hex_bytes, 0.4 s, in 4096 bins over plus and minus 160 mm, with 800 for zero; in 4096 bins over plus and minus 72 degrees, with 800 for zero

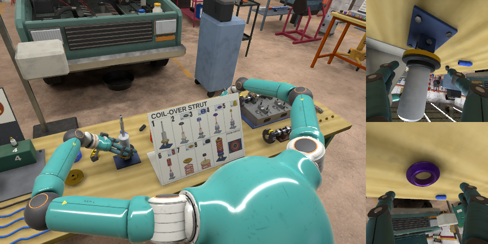R 231 788 1095, -46 84 30, -65 -9 -76, 126, tips 0 -75 146, 12 74 147, -12 74 147. L -225 765 725, 58 64 50, -72 12 68, 103, tips 0 51 145, 12 -64 148, -12 -74 146. Base. Camera 850, 4 64 76, 100 -6 0

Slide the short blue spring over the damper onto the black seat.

8008008008008008000008008008008008008008008008008008008008008008002188007A482B80085F800800800800800800800
